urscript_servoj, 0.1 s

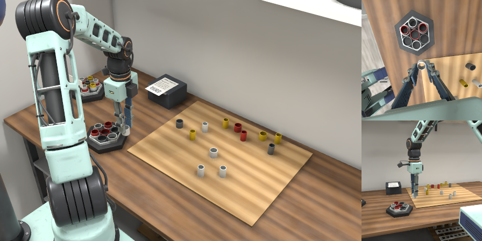R joints -62 31 -33 105 21 51 -79, 415 284 111, 0 0 -100, 99 15 0, 26. Torso joints 297. Base. Camera -261 -518 907, 61 51 -60, 65 -76 1
servoj([-1.0796, 0.5340, -0.5676, 1.8245, 0.3601, 0.8857, -1.3793])
rq_move(208)
set_torso([0.297])
set_base([0.000, 0.000, 0.0000])

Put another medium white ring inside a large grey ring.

servoj([-1.1320, 0.5381, -0.5503, 1.8041, 0.3484, 0.8963, -1.4564])
rq_move(214)
set_base([0.000, 0.000, -0.0001])
